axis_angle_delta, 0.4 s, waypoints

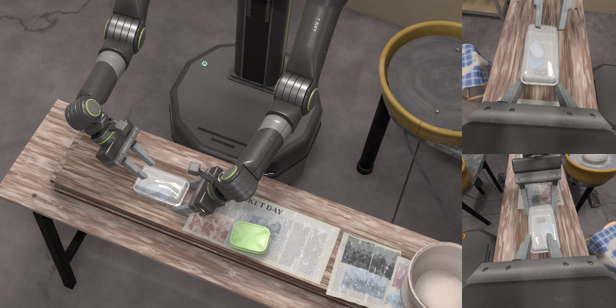R 619 -34 127, 0 71 -71, 100 0 0, 31. L 628 78 78, 1 -65 -76, -100 -1 0, 67. Camera 1411 480 1679, -50 -18 -85, -39 92 3

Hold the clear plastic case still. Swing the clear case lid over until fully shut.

right position: 0.0 0.0 -0.1; rotation: -0.74 0.24 -0.63 0.2; gripper: 3.1
left position: 0.0 -0.1 0.0; rotation: -0.03 0.12 -0.99 0.5; gripper: 8.2
